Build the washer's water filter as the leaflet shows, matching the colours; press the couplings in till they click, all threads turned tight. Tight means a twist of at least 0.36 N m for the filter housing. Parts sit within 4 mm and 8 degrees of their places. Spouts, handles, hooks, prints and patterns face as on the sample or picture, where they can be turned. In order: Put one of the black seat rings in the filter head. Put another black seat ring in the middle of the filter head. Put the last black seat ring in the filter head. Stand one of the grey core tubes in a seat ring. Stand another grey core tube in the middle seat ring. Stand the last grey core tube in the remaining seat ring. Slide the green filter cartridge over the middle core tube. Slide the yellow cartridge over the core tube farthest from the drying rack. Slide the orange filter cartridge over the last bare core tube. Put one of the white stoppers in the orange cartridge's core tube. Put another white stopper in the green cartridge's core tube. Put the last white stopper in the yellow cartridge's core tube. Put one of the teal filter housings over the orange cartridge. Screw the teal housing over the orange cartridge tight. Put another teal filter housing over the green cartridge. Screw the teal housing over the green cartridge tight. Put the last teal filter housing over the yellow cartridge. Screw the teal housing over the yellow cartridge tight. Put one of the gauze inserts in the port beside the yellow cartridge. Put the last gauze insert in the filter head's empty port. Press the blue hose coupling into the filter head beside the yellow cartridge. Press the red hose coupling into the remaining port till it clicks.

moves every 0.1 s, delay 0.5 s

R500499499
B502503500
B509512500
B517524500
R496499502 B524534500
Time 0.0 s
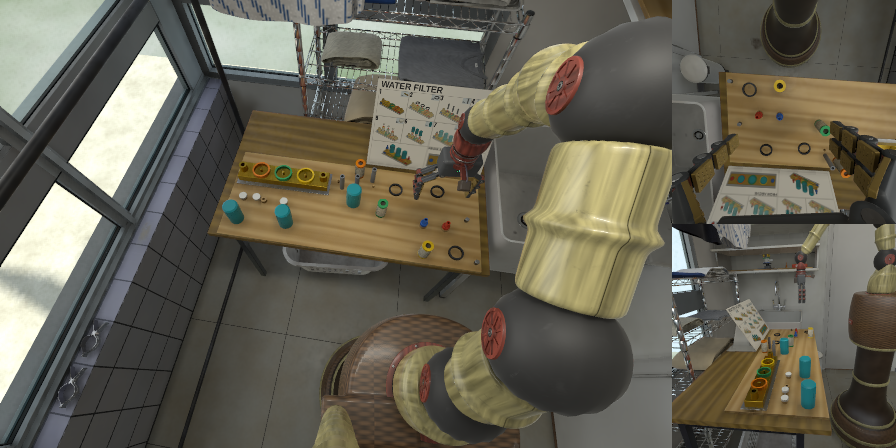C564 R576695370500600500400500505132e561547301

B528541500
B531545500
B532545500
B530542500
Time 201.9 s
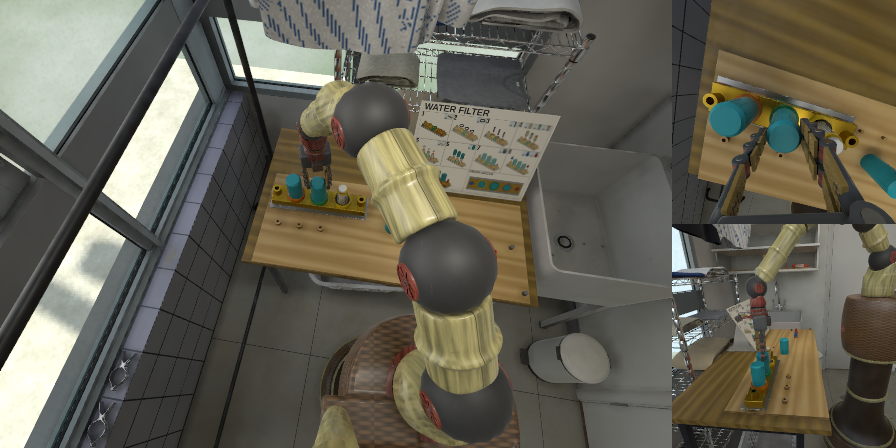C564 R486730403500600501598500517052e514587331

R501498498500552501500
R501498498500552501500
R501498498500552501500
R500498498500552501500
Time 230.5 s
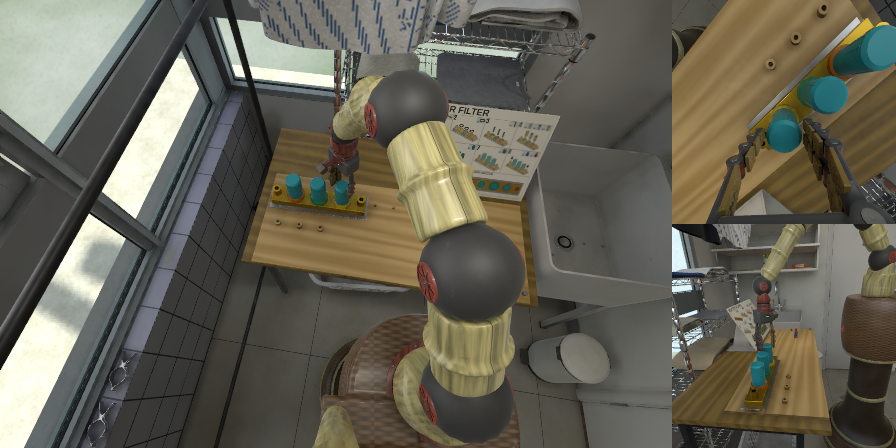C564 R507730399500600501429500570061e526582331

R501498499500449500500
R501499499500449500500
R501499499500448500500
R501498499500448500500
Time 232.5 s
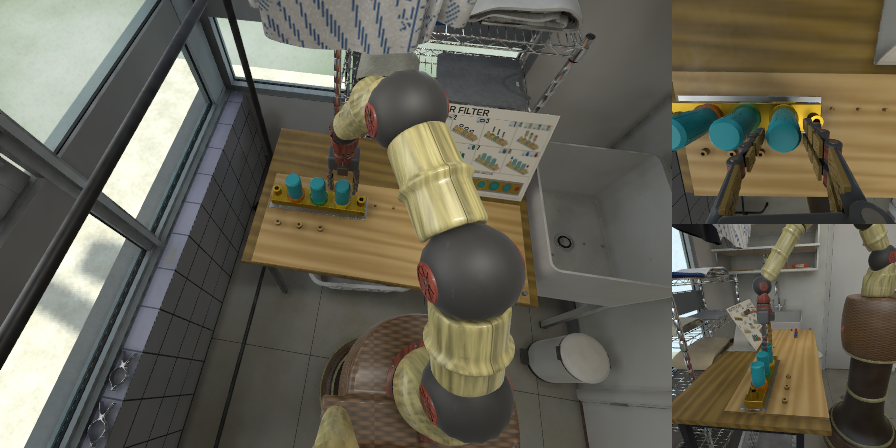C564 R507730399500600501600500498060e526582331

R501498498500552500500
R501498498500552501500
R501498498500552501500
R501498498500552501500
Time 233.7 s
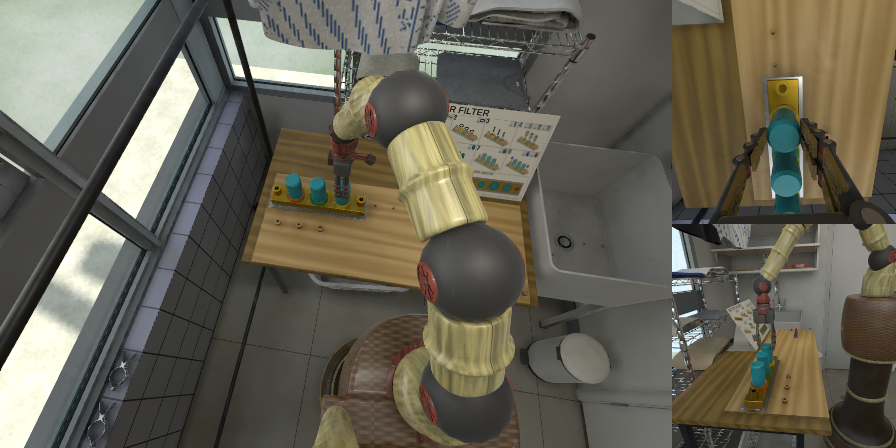C564 R507730399500600500475500403051e526582331

R501498499500552500500
R501498499500552500500
R501498499500552500500
R501498499500552500500
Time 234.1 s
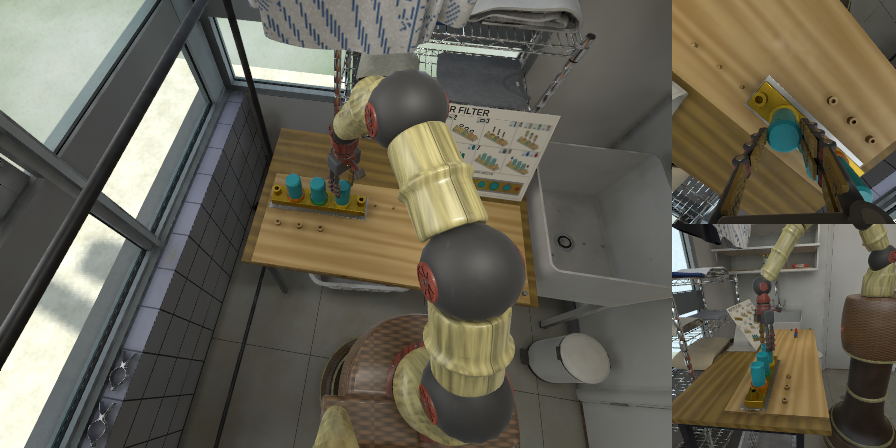C564 R507730399500600501414500449051e526582331

R501498499500552500500
R501498499500551500500
R501498499500551500500
R501498499500552500500
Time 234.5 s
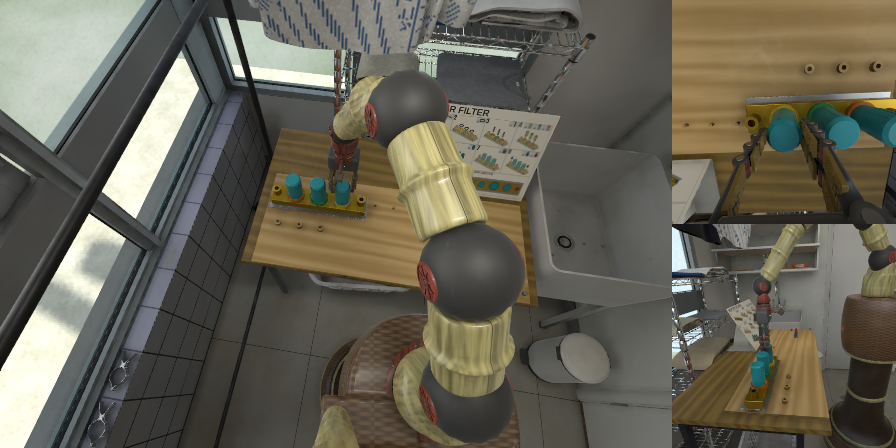C564 R507730399500600500403500525051e526582331

R501498499500552500500
R501498499500552500500
R501498499500552500500
R501498499500552500500
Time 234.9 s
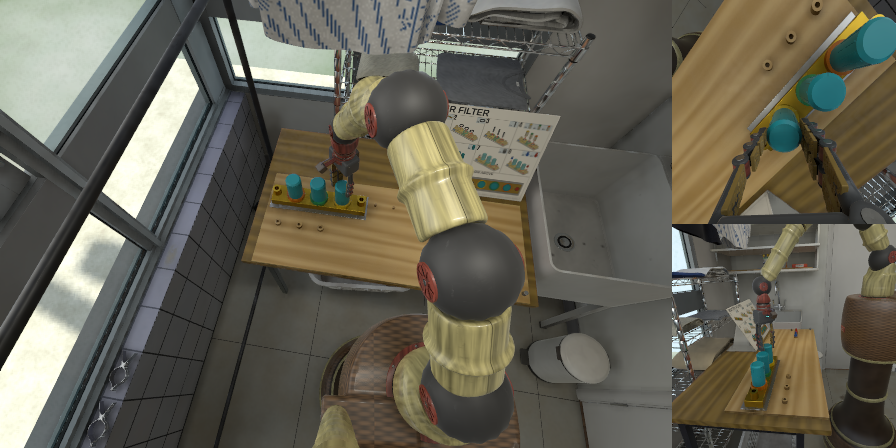C564 R507730399500600500449500586051e526582331

R501498499500552500500
R501498499500548500510
R501498499500530500500
hold
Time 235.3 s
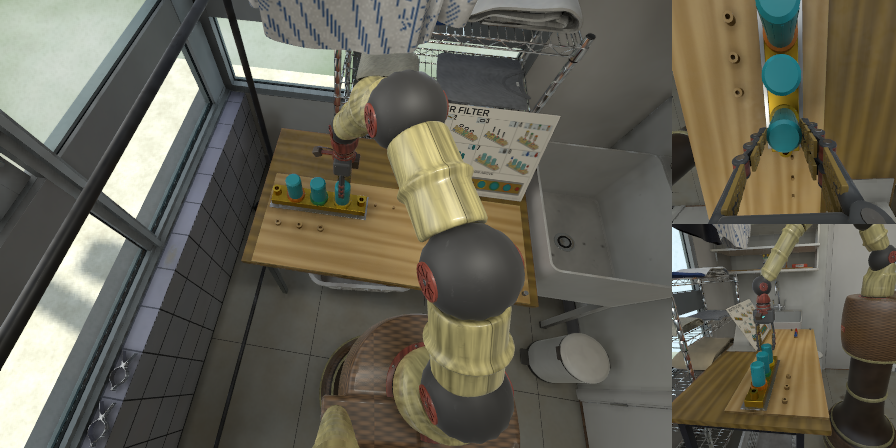C564 R507730399500600500525500597051e526582331

hold
hold
hold
hold
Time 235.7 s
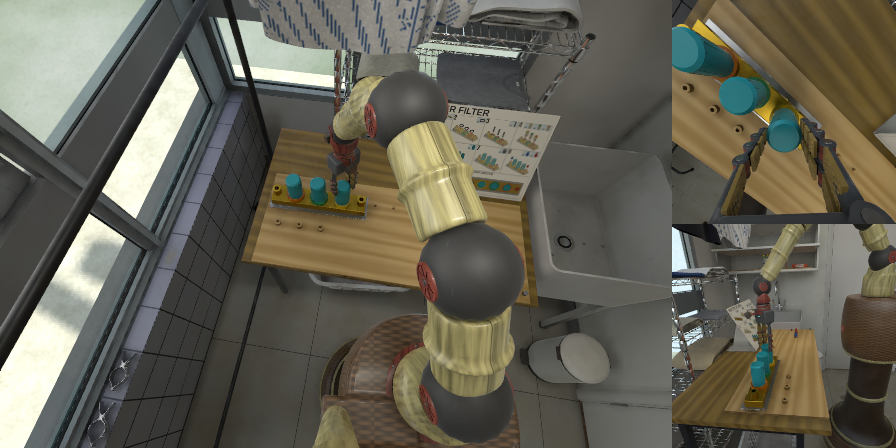C564 R507730399500600500585500552051e526582331

hold
R501498498501479500500
R501498499501457500500
R501498499500449500500
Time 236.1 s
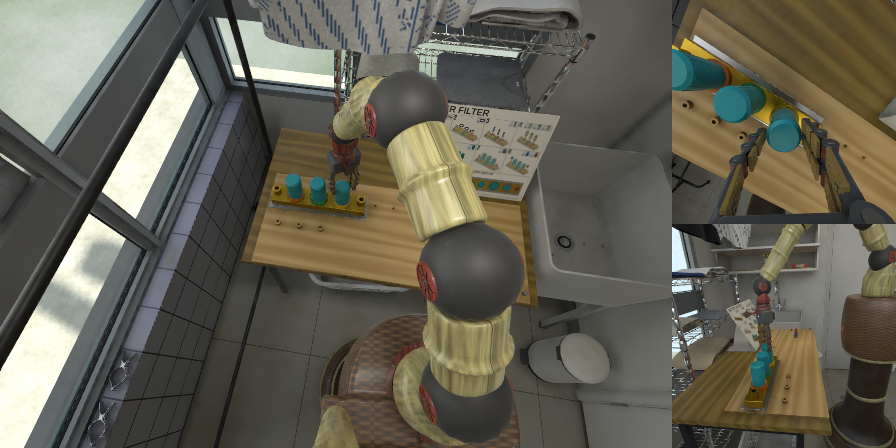C564 R507730399500600500590500545060e526582331

R501499499500448500500
R501499499500448500500
R501498499500449500500
R501497499500449500500
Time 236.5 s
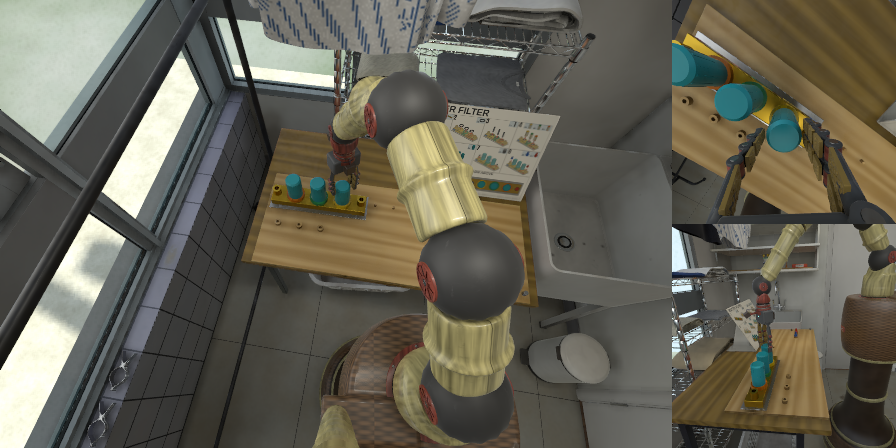C564 R507730399500600501583500555061e526582331

R501498498500448500500
R501498498500448500500
R501498499500449500500
R501498499500449500500
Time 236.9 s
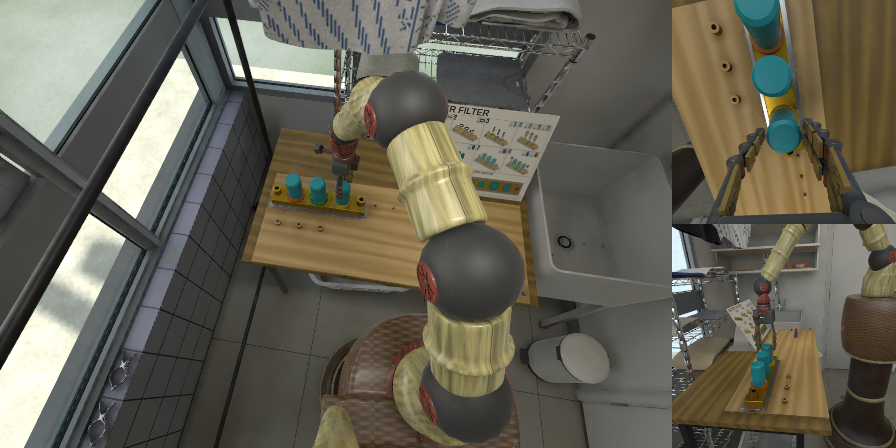C564 R507730399500600501520499598061e526582331

R502499499500449500500
R501498499500449500500
R501498499500448500500
R501498499500448500500
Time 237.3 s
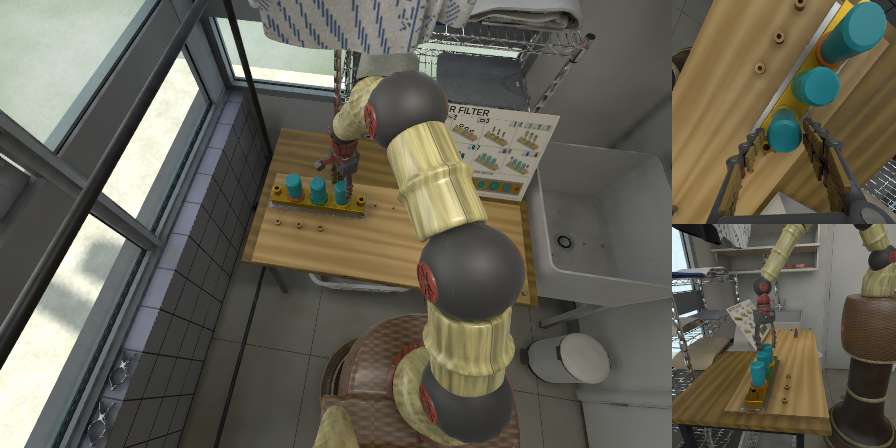C564 R507730399500600501445499583061e526582331

R501498499500449500500
R501498499501449500500
R501498499501448500500
R501498499500448500500
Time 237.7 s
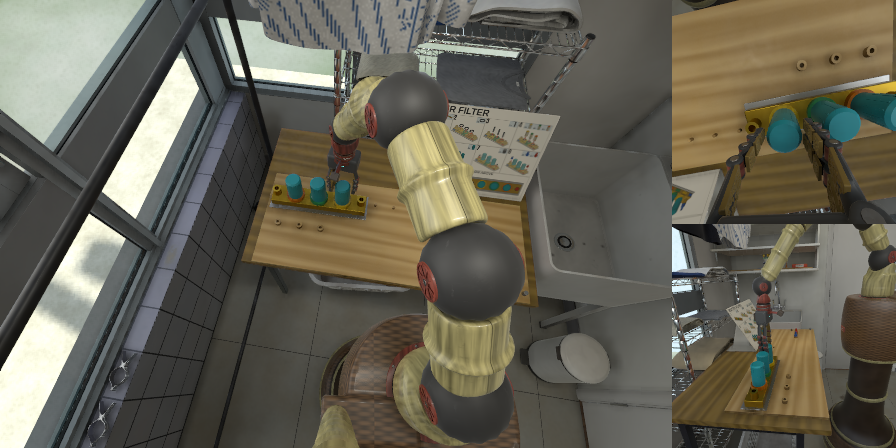C564 R507730399500600500402500521061e526582331

R501498499500449500500
R501498499500449500500
R501498499500449500500
R501498499500448500500
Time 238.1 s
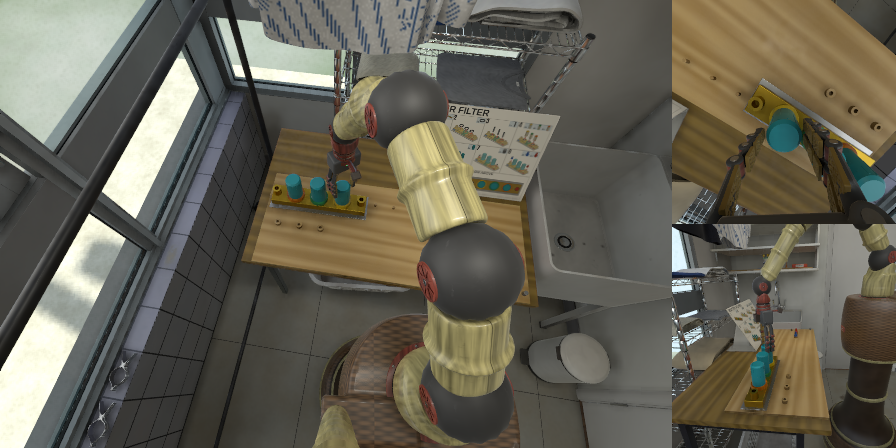C564 R507730399500600501416500446061e526582331

R501498498501448500500
R500498498501449500500
R500498499500449500484
R501498499500449500500
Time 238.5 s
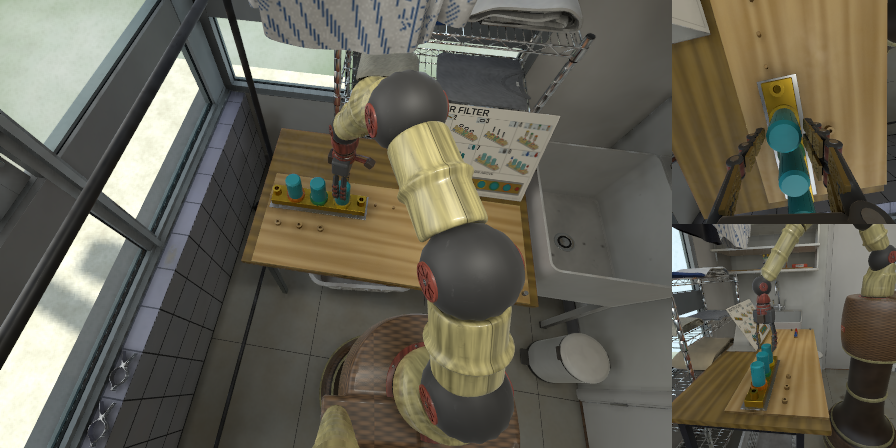C564 R507730399500600500479500402061e526582331

R502499499500452500500
R501498499500470500500
R501498499500493500500
R501498499500520500500
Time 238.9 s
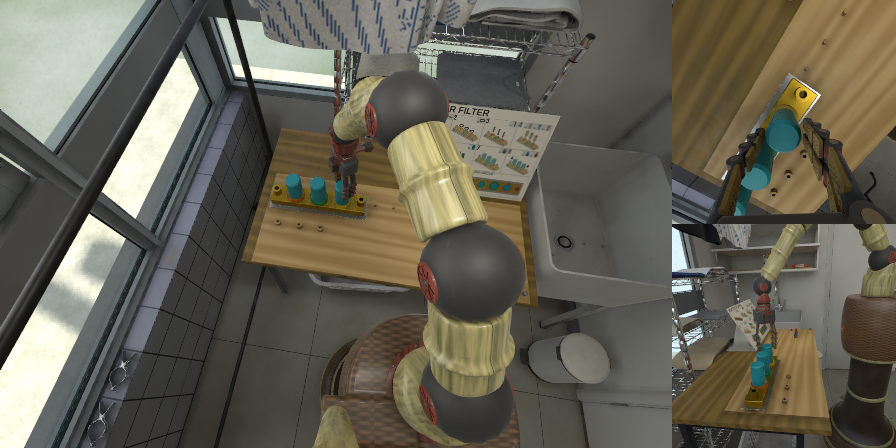C564 R507730399500600501554501416061e526582331

R501498498500542500500
R501498498500551500500
R501498498500552500500
R501498498500552500500
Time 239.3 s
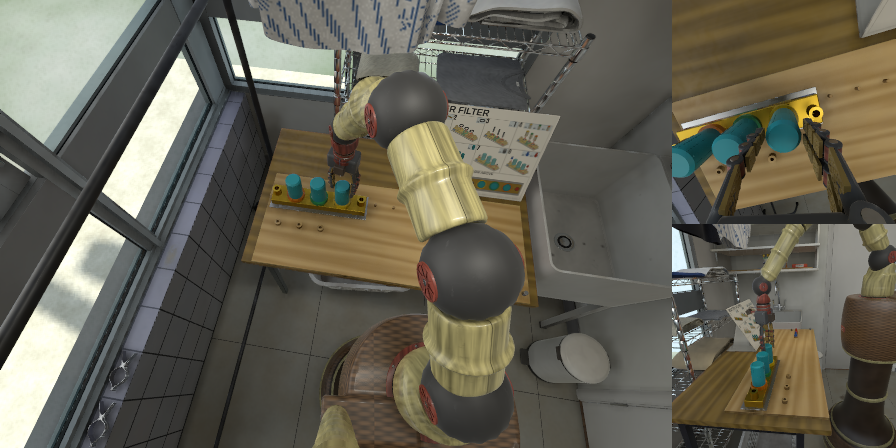C564 R507730399500600500594500465060e526582331

R501498498500551500500
R501498498500551500500
R501498498500552500500
R501498498500552500500
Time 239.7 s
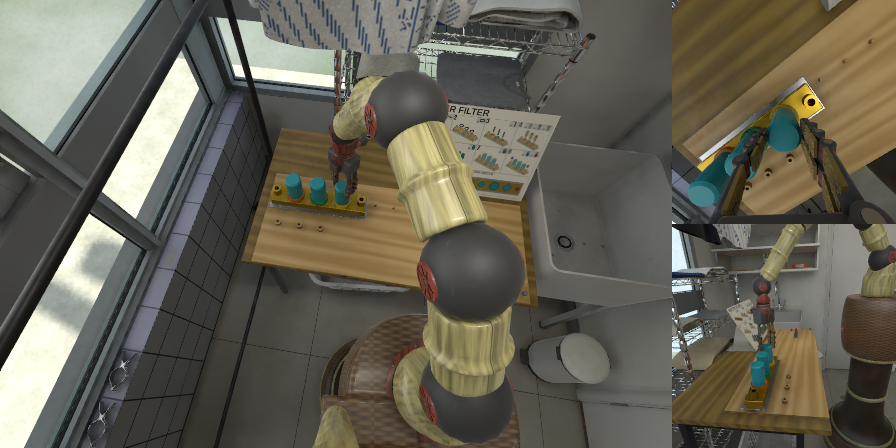C564 R507730399500600500565500424051e526582331

R501498498500552500500
R501498498500552500500
R501498499500551500500
R501498499500551500500
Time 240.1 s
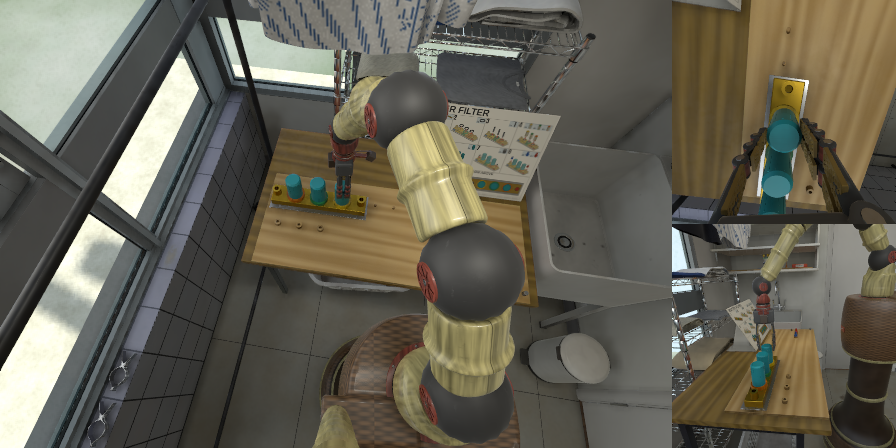C564 R507730399500600500493500400051e526582331

R501498499500552500500
R501498499500552500500
R501498499500552500500
R501498499500552500500
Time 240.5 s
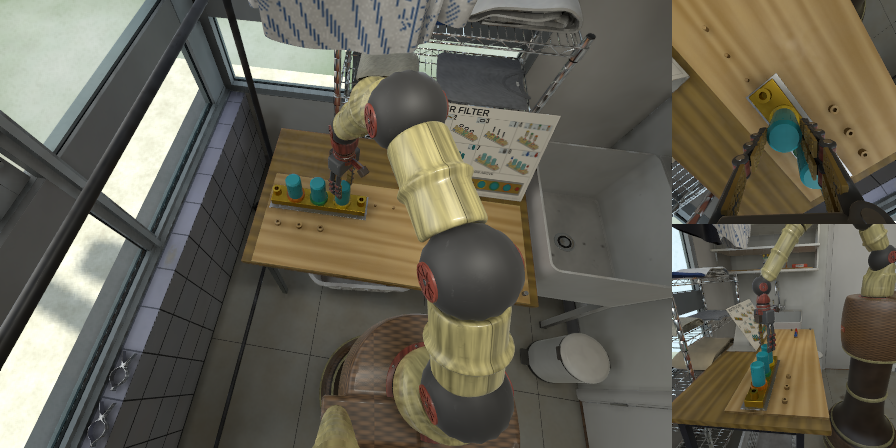C564 R507730399500600500424500435051e526582331

R501498499500552500500
R501498499500551500500
R501498499500551500500
R501498499500552500500
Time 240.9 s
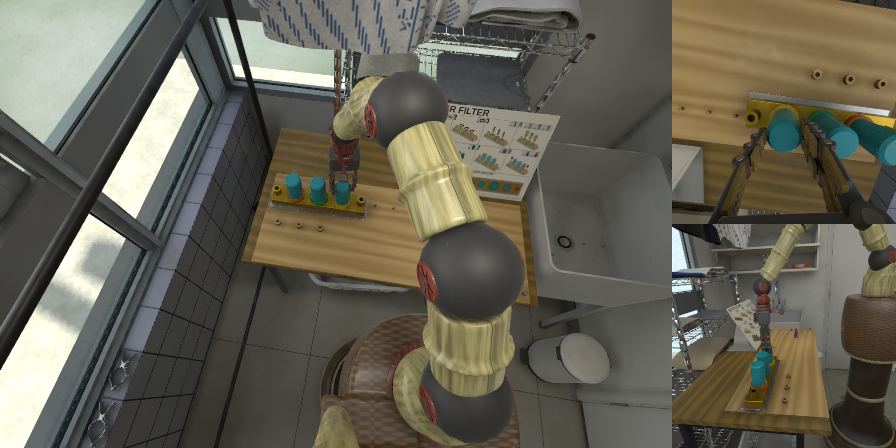C564 R507730399500600500400500507051e526583331

R501498499500552500500
R501498499500552500500
R501498499500548500500
R501498499500530500500
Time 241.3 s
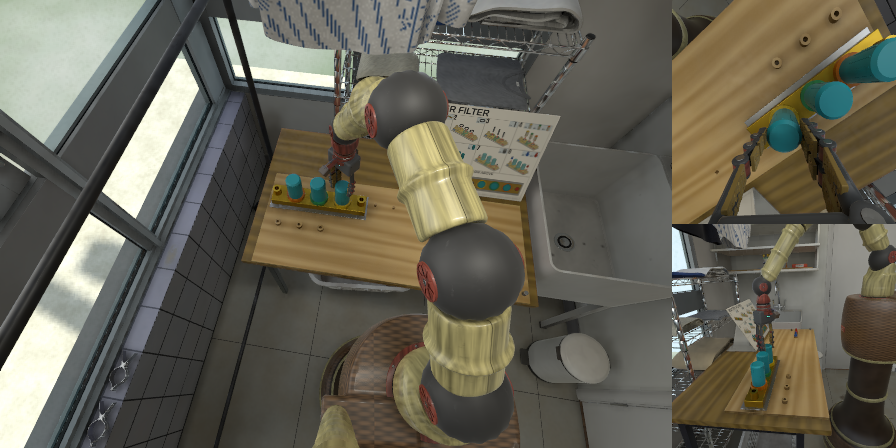C564 R507731399500600500435500576051e526583331

hold
R502499498500504500500
hold
hold
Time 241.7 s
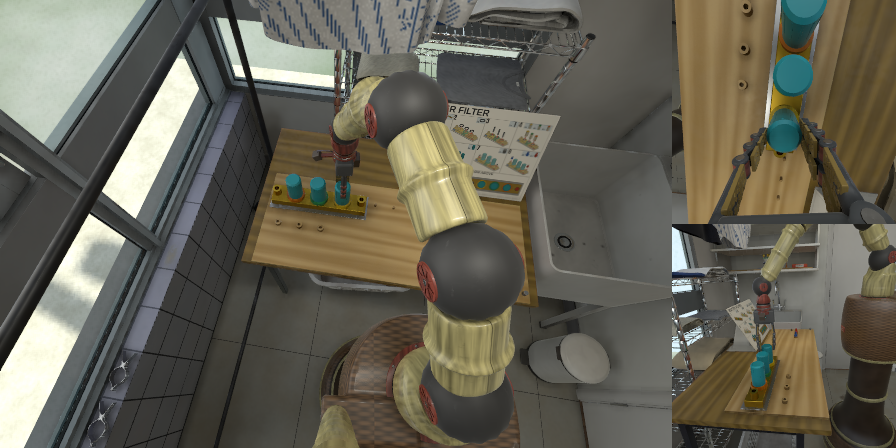C564 R507731399500600500507500600051e526582331

R502499498500501500510
R502499498500500500509
hold
hold
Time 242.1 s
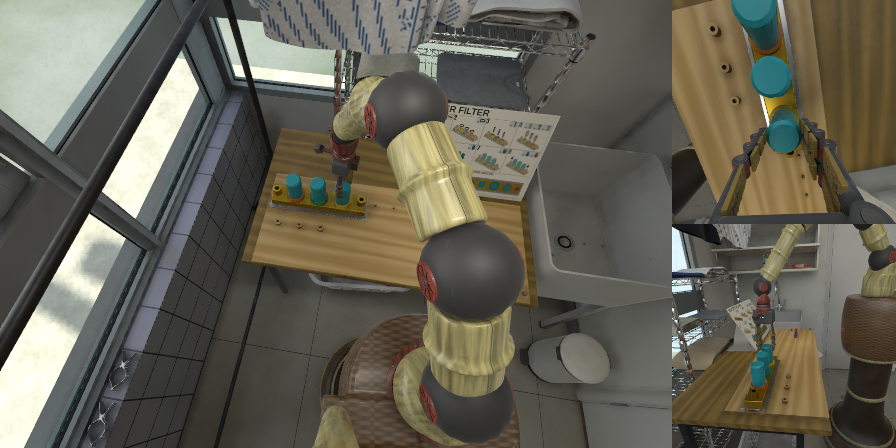C564 R507731399500600501531500595052e526582331

R501498499
hold
hold
hold
hold
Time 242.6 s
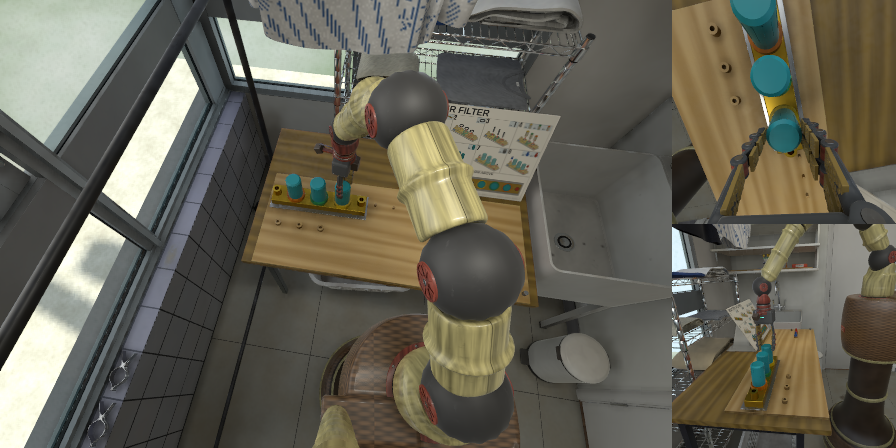C564 R507731399500600500531500595058e526582331

R501493499
R501486499500500500467
R502478499
R504475497
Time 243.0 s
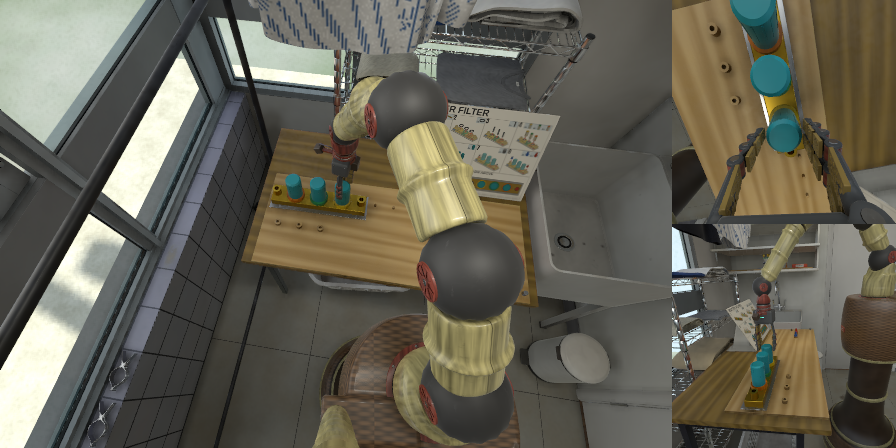C564 R507731399500600500532500595061e526583331

R514477494
R526483491
R539490488
R548495487
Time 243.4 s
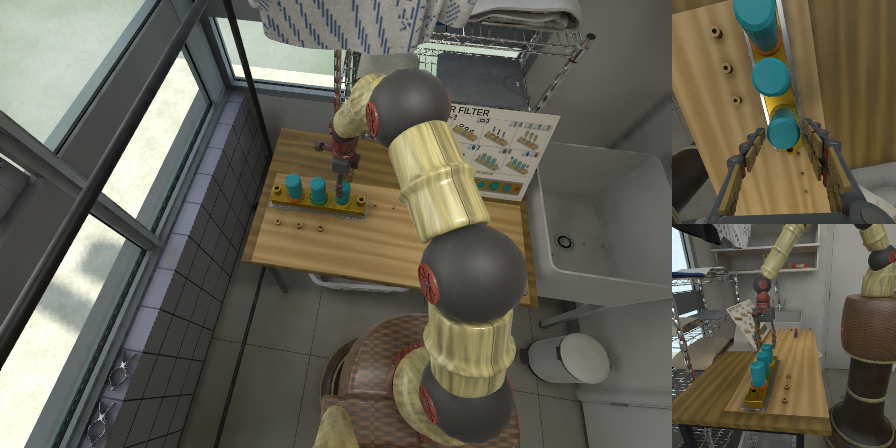C564 R507727399500600501531499595061e526581330

R552500484
R552503484
R551505484
R551506484
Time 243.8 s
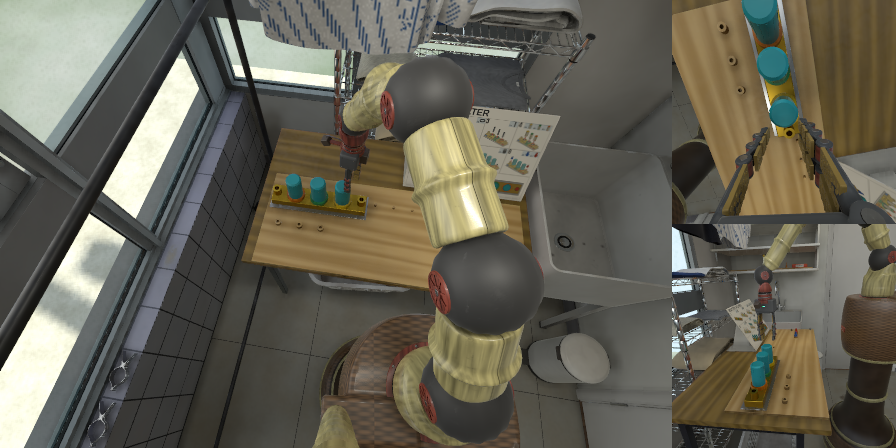C564 R515719397500600501531499595041e530574326

R551506484
R551506484
R551506484
R551506484
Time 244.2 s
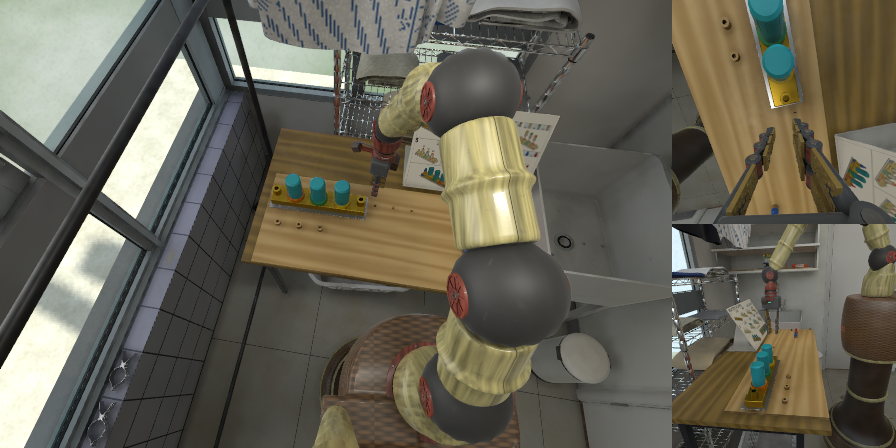C564 R537720391499600501532500595028e541569324

R551506484
R551506485
R551506485
R550507485
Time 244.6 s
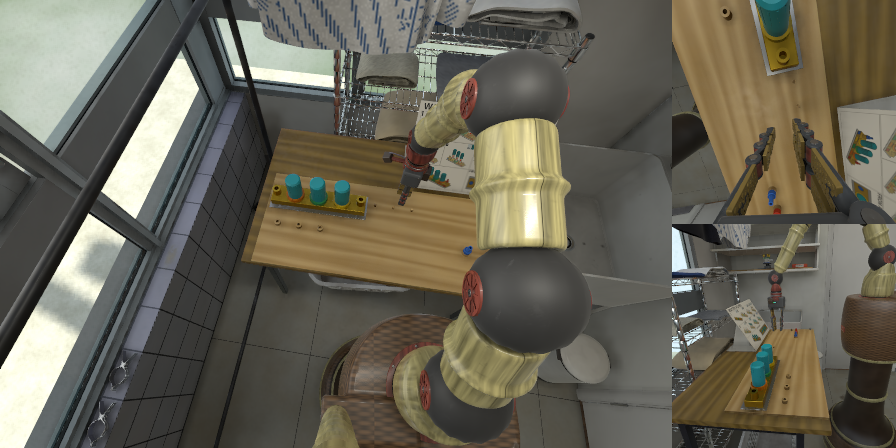C564 R559723384499600501531500595028e553569323

R550507484
R550506484
R550506484
R550506485
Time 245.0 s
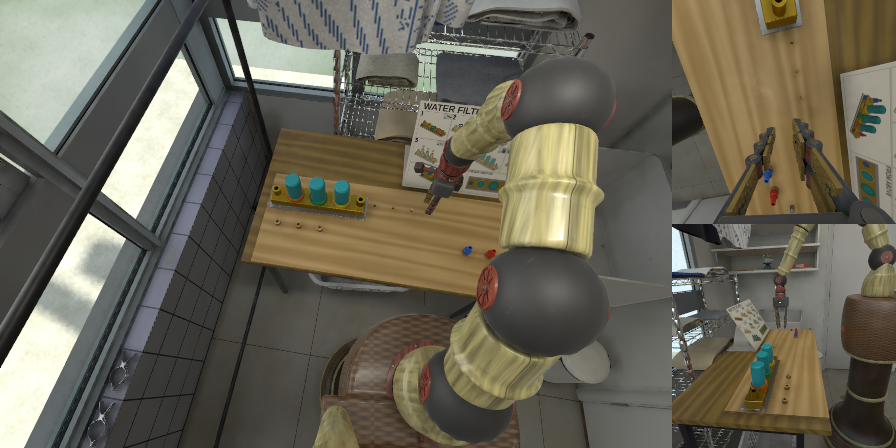C564 R581727378499600501531500595028e566570321

R550506485
R549507485
R549508484
R549508485
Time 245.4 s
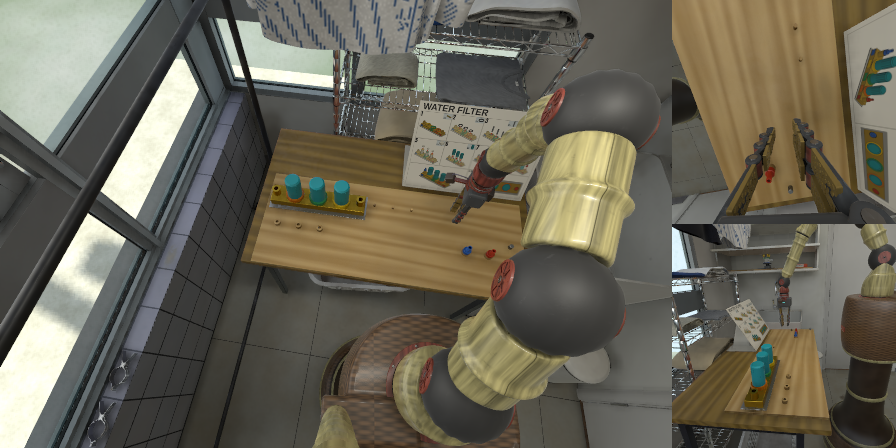C564 R603730372499600501531500595028e579573319

R548510486
R546514486
R541518487
R534521489
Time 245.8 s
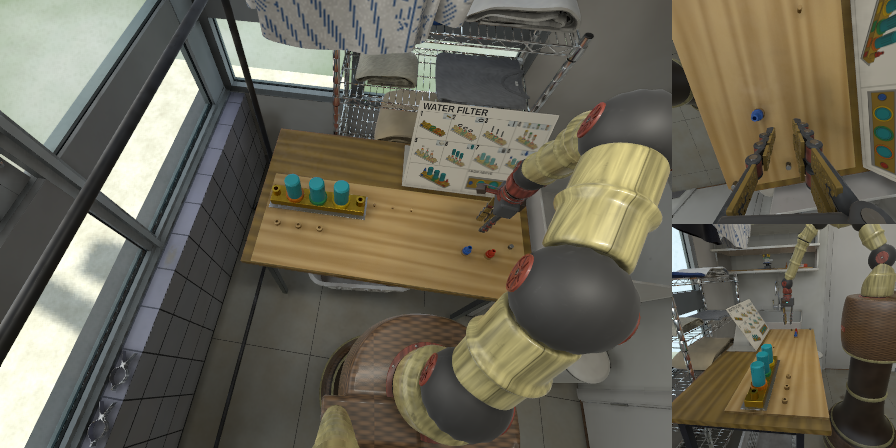C564 R625734365499600500531500595028e592577316

R523522493500500499500
R512521496
R504515498
R500509499
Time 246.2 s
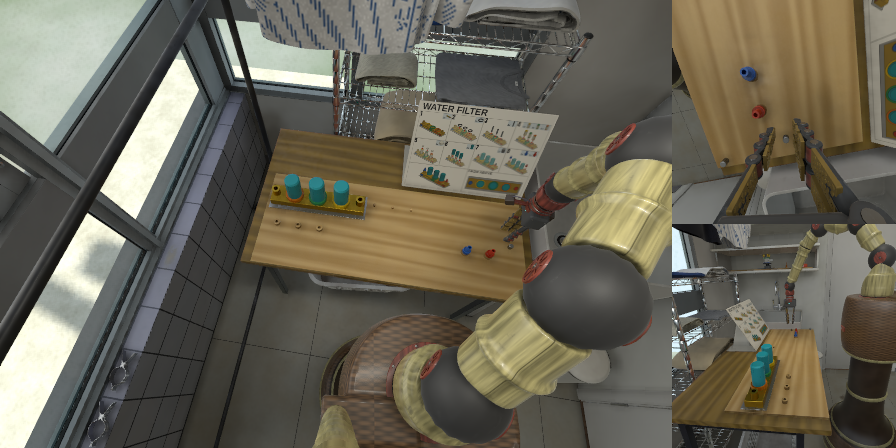C564 R646740359499600500532500595028e605584313

hold
R499499499
hold
hold
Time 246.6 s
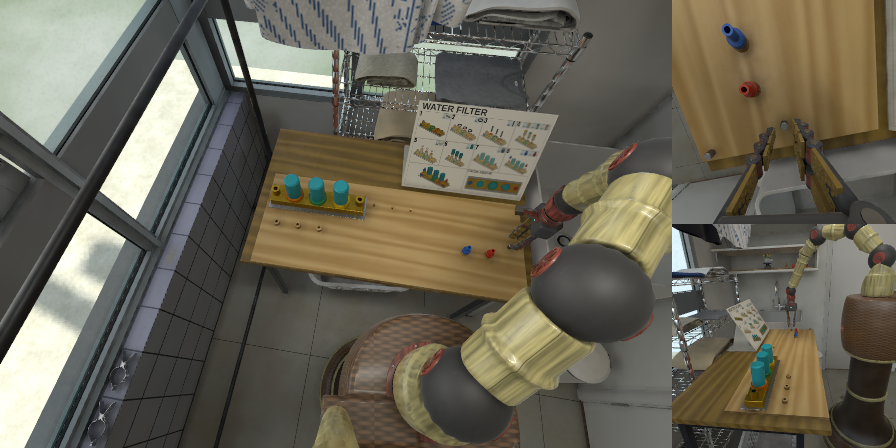C564 R654750357499600500532500595028e613594313

hold
hold
R498498500
R497498500
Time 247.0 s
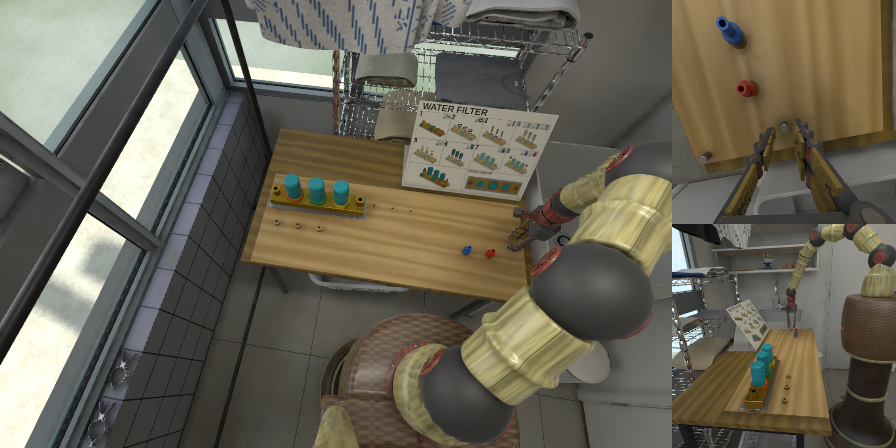C564 R655752356500600500531500595028e614596314

hold
R498498499
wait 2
R499502499
R499505499
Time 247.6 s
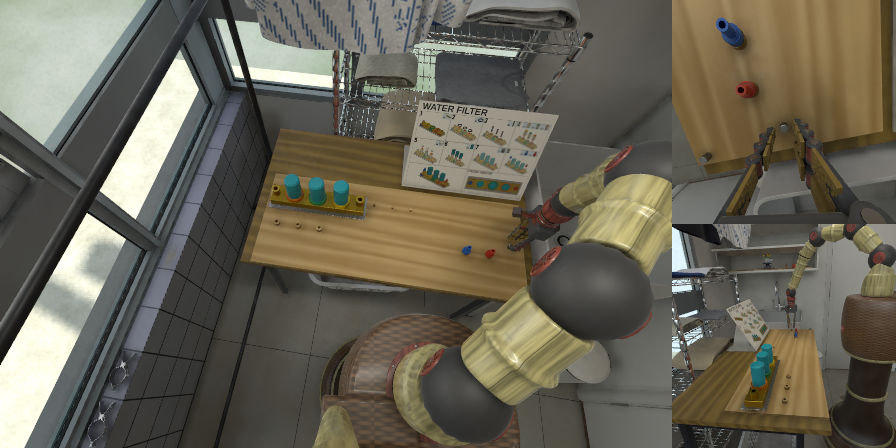C564 R654752357500600500531500595028e614596314

R499507499
R499507499500500500472
R499504499
R499501499
hold
